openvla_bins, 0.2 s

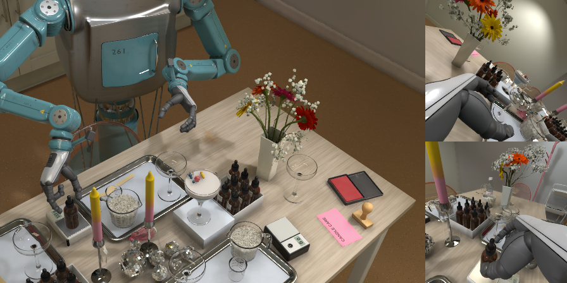R -381 161 1447, 34 88 33, -62 47 -63, 31, tips 15 15 124, 15 79 125, 7 43 74. L -123 -64 1698, -47 68 -57, -87 -48 14, 62, tips 15 -8 124, 21 -85 125, 4 -85 125. Camera 1987, 9 -74 -67

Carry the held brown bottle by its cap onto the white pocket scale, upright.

127 124 126 128 128 128 84 128 128 128 128 128 128 128 128 128 128 128 128 128 128 128 166 128 128 128 128 128 128 128 128 128
